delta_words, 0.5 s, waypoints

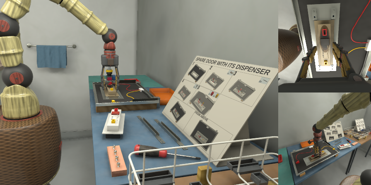R -160 267 1156, 0 100 0, 97 0 25, 62. Camera 301, 1 25 97, 100 -2 0

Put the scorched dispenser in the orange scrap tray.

R down 1 close 32
